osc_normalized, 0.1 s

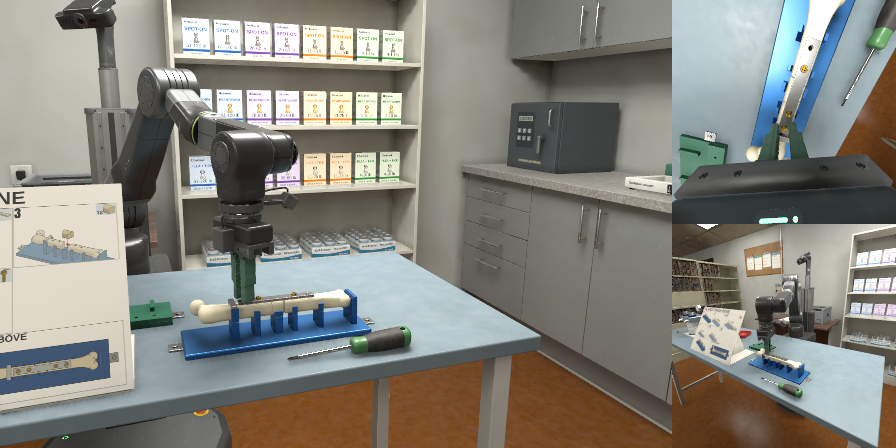R 707 205 933, 0 0 -100, 94 35 0, 13. Base. Camera 1522 51 1227, -91 35 -21, 36 93 1

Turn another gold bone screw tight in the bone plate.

[0.000, 0.000, 0.000, 0.006, -0.003, 0.290, 0.77, 0.000, 0.000, 0.000]
